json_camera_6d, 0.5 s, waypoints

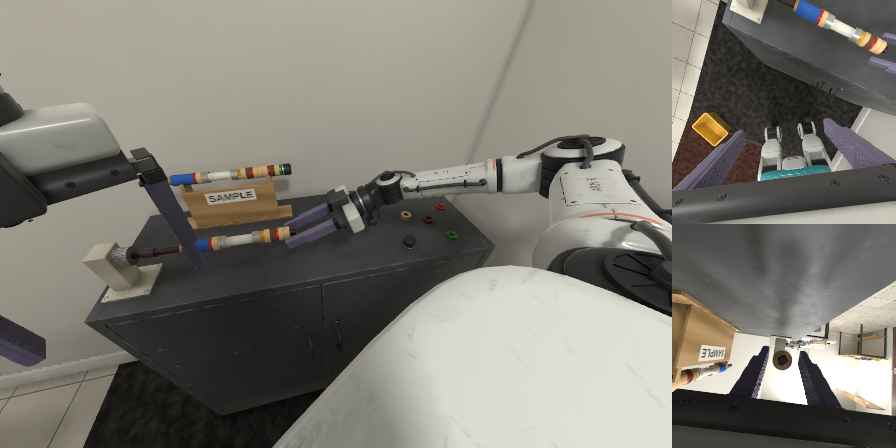R -108 24 550, -91 41 7, 22 63 -74, 48. L -214 73 233, 0 76 65, 72 -45 53, 128. Head -44 40. Camera 456, 0 -76 -65
{"right": {"position": [-0.108, 0.024, 0.550], "rotation": [0.353, 0.660, 0.664, 0.225, 0.629, -0.744], "gripper": 0.048}, "left": {"position": [-0.214, 0.073, 0.233], "rotation": [-0.699, -0.464, 0.544, 0.715, -0.455, 0.531], "gripper": 0.128}, "head": [-0.772, 0.706]}

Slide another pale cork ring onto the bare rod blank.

{"right": {"position": [-0.073, 0.007, 0.555], "rotation": [0.531, 0.564, 0.632, 0.225, 0.625, -0.747], "gripper": 0.048}, "left": {"position": [-0.214, 0.073, 0.232], "rotation": [-0.698, -0.464, 0.545, 0.716, -0.454, 0.530], "gripper": 0.128}, "head": [-0.771, 0.706]}
